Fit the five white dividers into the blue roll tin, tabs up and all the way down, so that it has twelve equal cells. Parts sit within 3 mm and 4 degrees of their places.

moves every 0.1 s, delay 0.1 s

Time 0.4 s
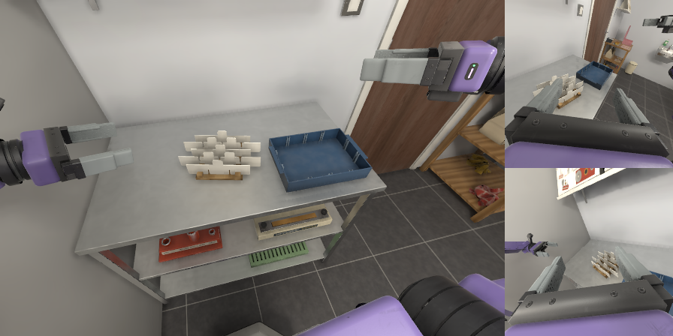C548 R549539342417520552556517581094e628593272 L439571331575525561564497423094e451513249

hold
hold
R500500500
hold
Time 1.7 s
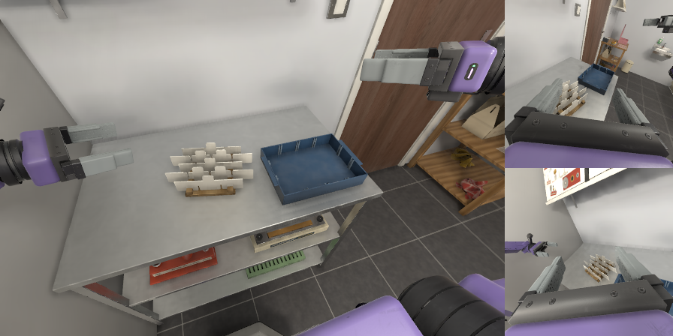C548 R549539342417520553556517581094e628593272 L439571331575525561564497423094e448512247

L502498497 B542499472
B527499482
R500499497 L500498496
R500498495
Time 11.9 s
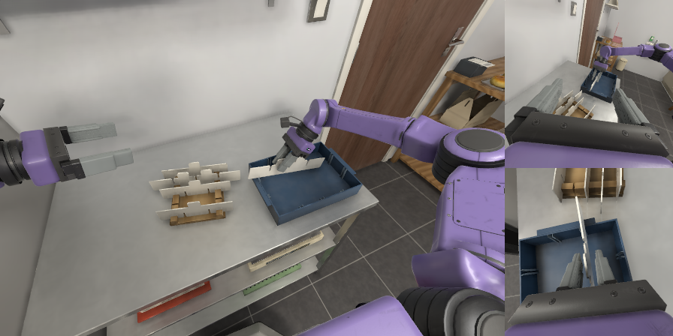C548 R523635374446581478463501593010e597570318 L439571331575525561564497423094e448512248

hold
R500499500
R501493500501500498500
R503483501502500496500
R507472502504499492500
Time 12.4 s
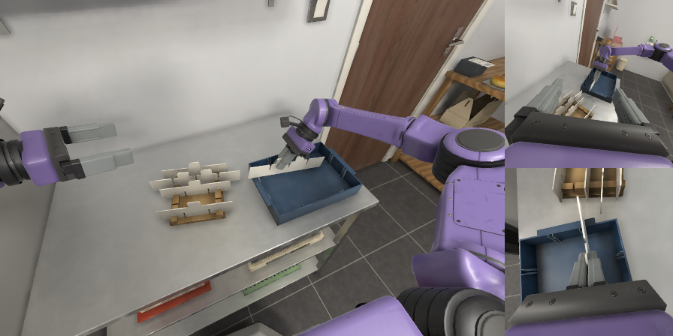C548 R523635374446581478463500593007e597570318 L439571331575526561564497423094e448512247

R511464503505498489500
R517471504505498488500
R520484505505498488500
R517497505
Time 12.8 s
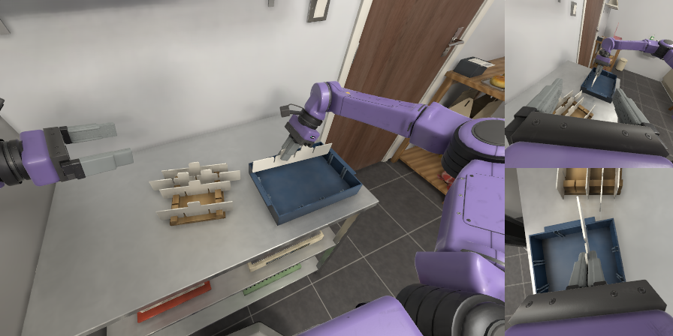C548 R527625375456588482462500592007e597564317 L439571331575525561564497423094e448512248

R511503504502499495500
hold
R501501500
hold
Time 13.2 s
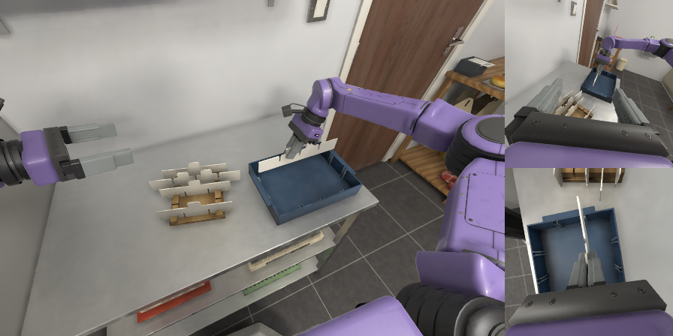C548 R530626376461591483461500592007e597563316 L439571331575526561564497423094e448512247

hold
hold
R501508499
R501516498501501500500
R501521497
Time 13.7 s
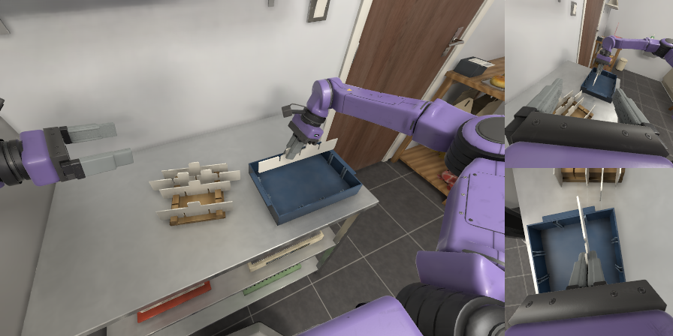C548 R530626376461591484461500592007e597563316 L439571331575525561564497423094e448512247

R501521498
R501518499
R501516500
R500518500
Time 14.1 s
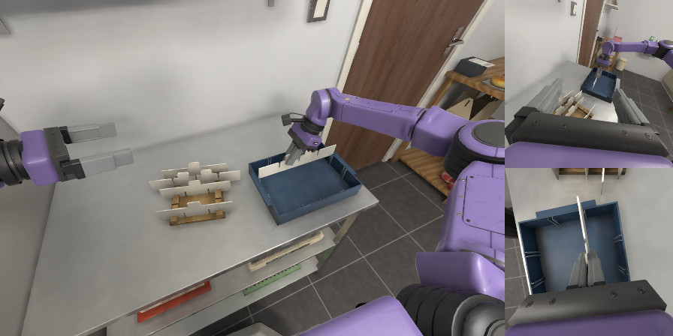C548 R530633376461591484461499592007e598565316 L439571331575526561564497423094e448512247

R500521500
R500525500
R500525500
R500520499
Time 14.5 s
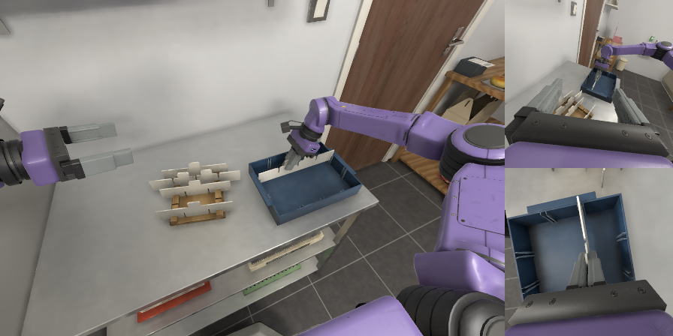C548 R531639376461591484461499592007e598567317 L439571331575525561564497423094e448512248

R500512499
hold
hold
R500500500
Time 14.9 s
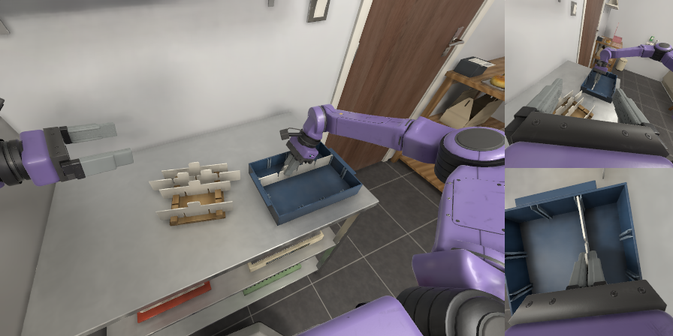C548 R531645376461591485461499592007e597569318 L439571331575526561564497423094e448512247

hold
hold
R500500500500500500517
hold
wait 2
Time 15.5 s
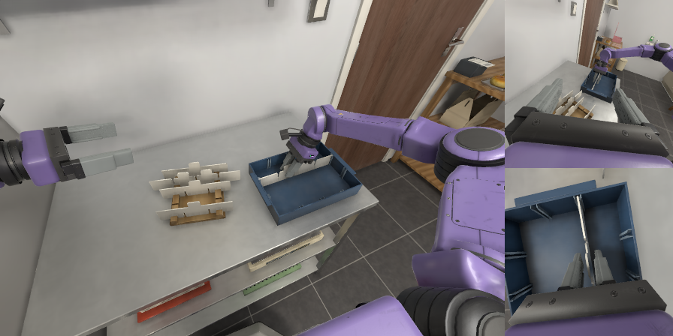C548 R531645376461591485461499592024e597569318 L439571331575525561564497423094e448512248

R500498500
R504489501
R508476503
R513459505
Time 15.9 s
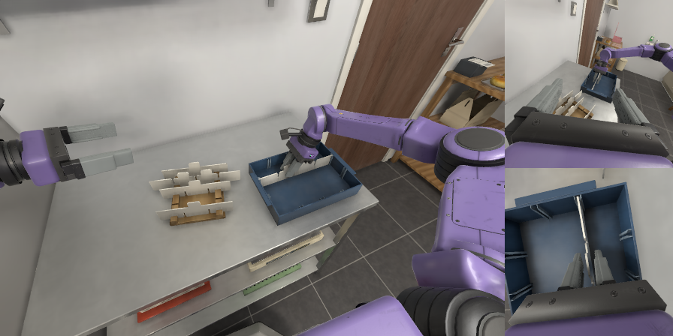C548 R531644376461591485461499592024e597569318 L439571331575525561564497423094e448512247

R511448506
R492450503499502501500
R468461499499503501500
R445477495499505501500
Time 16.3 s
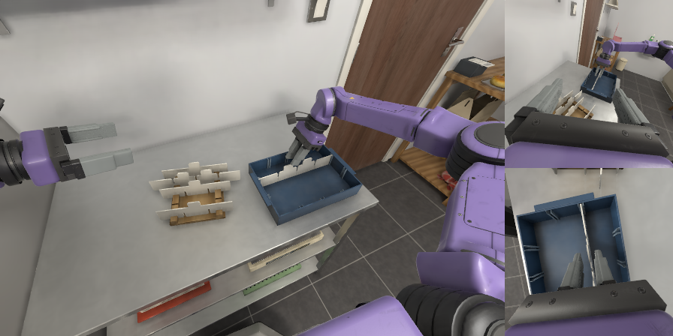C548 R534630378461591485462499592024e599565316 L439571331575525561564497423094e448512248

R433489493499505501500
R429497491499506501500
R427499490499506502500
R427500489500506502500
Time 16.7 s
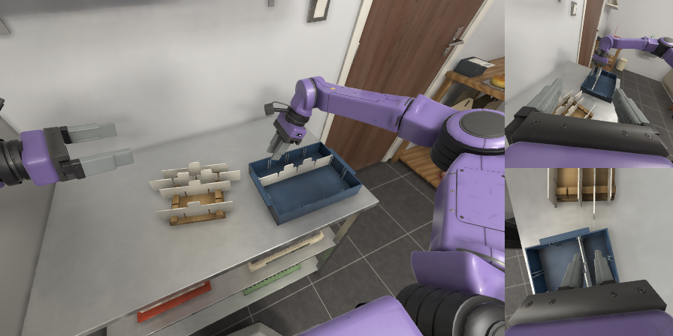C548 R515624376459590486467500594024e591562320 L439571331575525561564497423094e448512248

R427500489500505503500
R427500490500505503500
R427501490499506502500
R427500490500506502500
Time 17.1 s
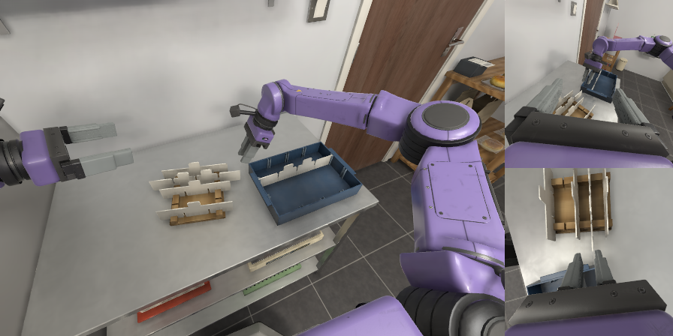C548 R491624372457589488473500596024e578561325 L439571331575526561564497423094e448512248

R427501490500506502500
R427500490500506503500
R429502490500506503500e444504502
R439507492500505502500
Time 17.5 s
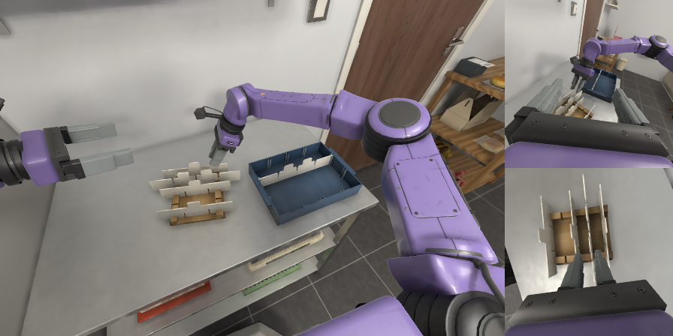C548 R468624369455589490479500598024e561562328 L439571331575526561564497423094e448512248

R453513494500504502500
R472514497
R487511499
hold
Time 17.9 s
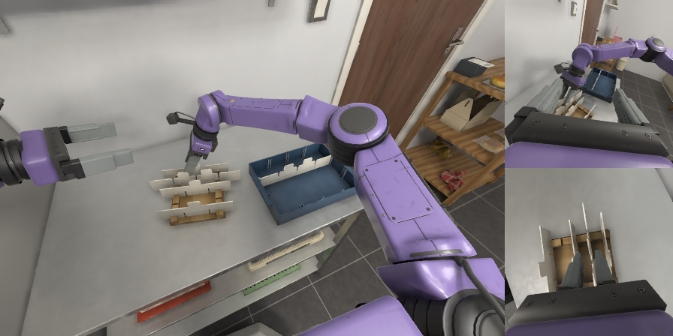C548 R451627367453588491483501599024e547565328 L439571331575525561564497423094e449512248

hold
hold
R500500500
hold
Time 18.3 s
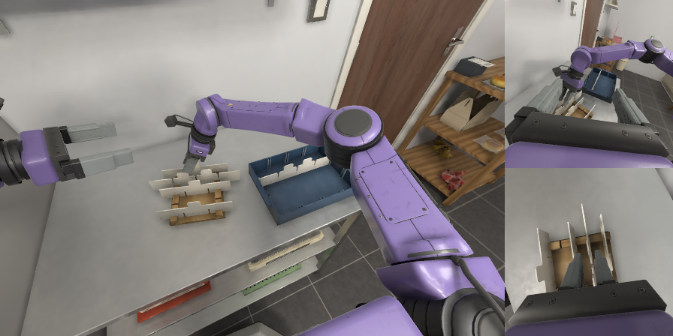C548 R449628367452587492484500599024e546566328 L439570331575525561564497423094e448512247

hold
R495510499
R490519498501500499500
R485529497
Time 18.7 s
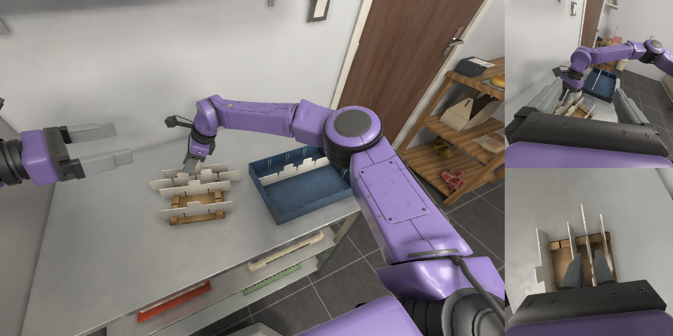C548 R448631367452587492484500599024e545567328 L439570331575525561564497423094e448512248

R483531497
R484529497500500500500
R487525498
R492516499
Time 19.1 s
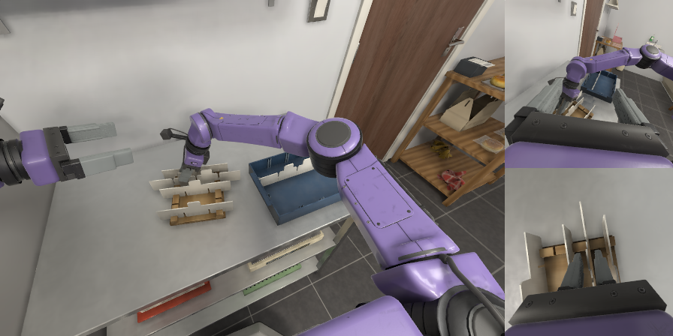C548 R443640366453588492484500599024e539573327 L439571331575525561564497423094e448512247

hold
hold
R499500500500500500476
R500500500
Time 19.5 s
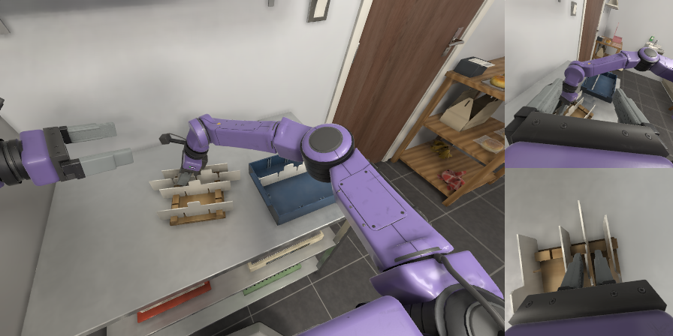C548 R442642366453588492484500599024e538574327 L439571331575525561564497423094e448512247

hold
hold
R500498500
R500488500
R500474500
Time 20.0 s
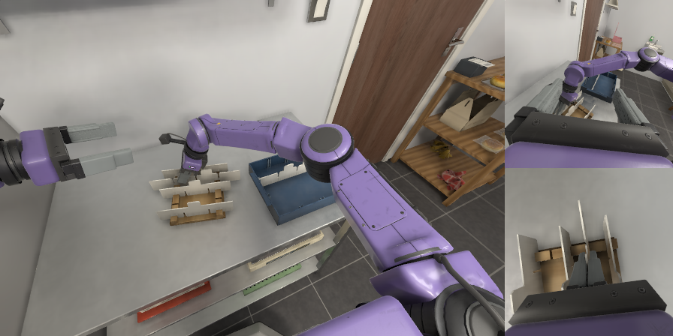C548 R442642366453588492484500599007e537574327 L439571331575525561564497423094e448512247

R501454500
R503440499
R514435498500499500500
R528439497500498500500
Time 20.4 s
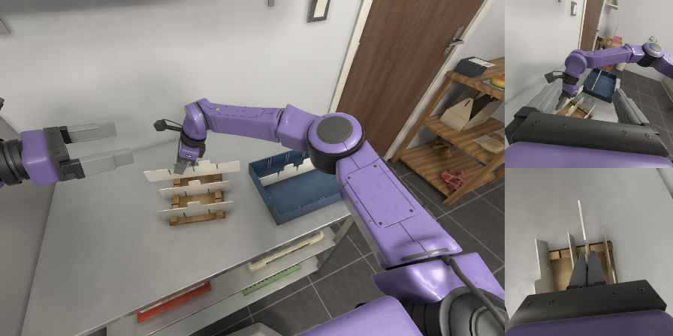C548 R443628366452588492484500599007e539568327 L439571331575525561564497423094e448512247

R547457496500496500500e549469501
R561474495500495500500
R571490494499495500500
R575499494499494500500
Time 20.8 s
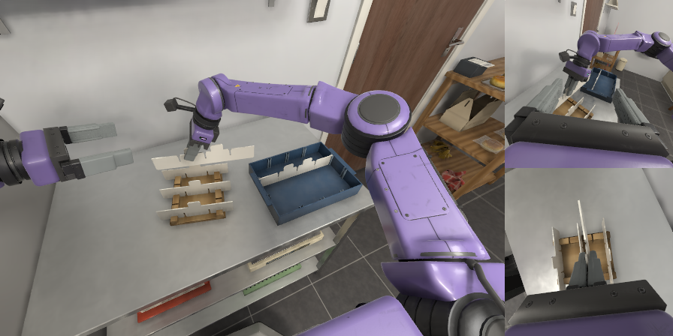C548 R457614365452587491480499598007e553558327 L439571331575525561564497423094e448512248

R576502494499494499500
R575504493499494499500
R575504493499494499500
R576505493499494499500
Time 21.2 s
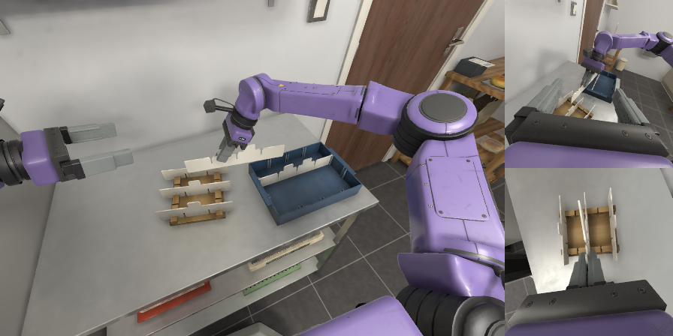C548 R481615363453587488474499597007e575557325 L439571331575525561564497423094e448512248

R576504493500494499500
R576505493500494499500
R575504493499494499500
R575505493499494499500
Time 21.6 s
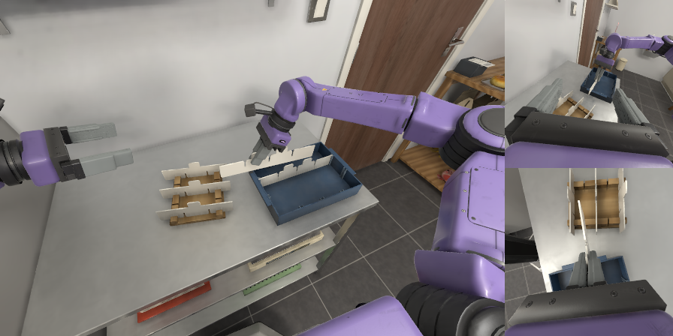C548 R505616361454587486468499595007e594559318 L439571331575525561564497423094e448512248

R575505494499495499500
R573508494499495499500
R559517495499496500500
R541526496499496500500
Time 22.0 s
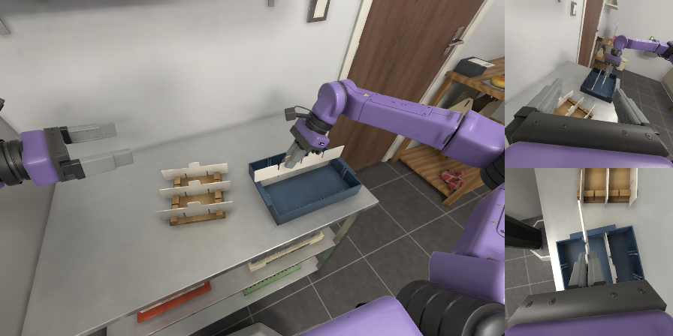C548 R529618359455587483463499593007e609564307 L439571331575525561564497423094e448512248

R522525498
R510518499500499499500
hold
hold
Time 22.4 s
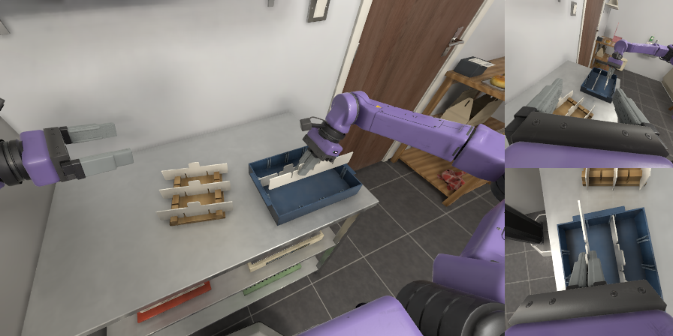C548 R537625358455587481461500592007e614568303 L439571331575525561564497423094e448512247

hold
hold
hold
R500508500
R500516500
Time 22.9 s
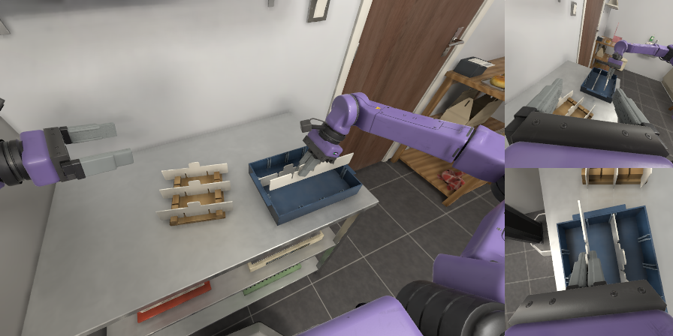C548 R537625358455587481461500592007e614568303 L439571331575525561564497423094e448512248

R500522500
R500521500
R500519500
R500516500
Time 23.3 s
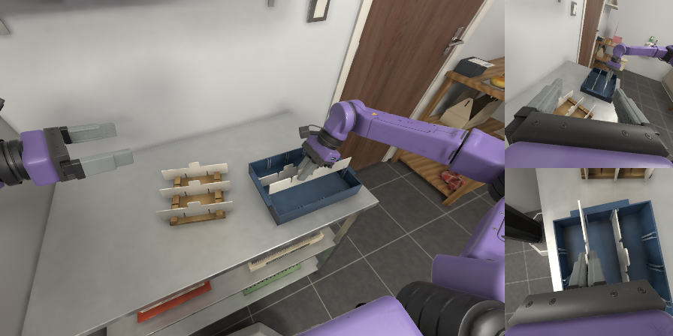C548 R537631358455587481461500592007e613569304 L439571331575526561564497423094e448512248

R500518500501500499500
R500521500
R500525500
R500526500500500500500
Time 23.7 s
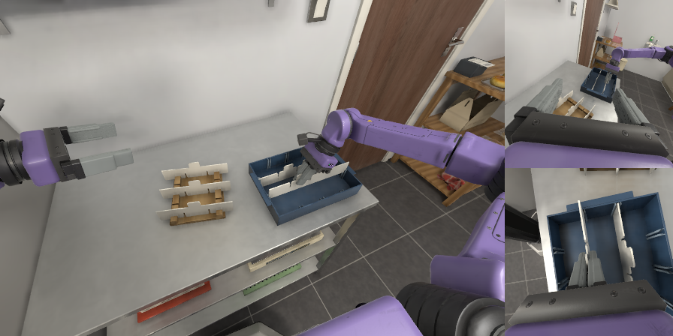C548 R537637358456588482461500592007e613570305 L439571331575525561564497423094e448512248

R500520500
R500512500
R500505499
hold
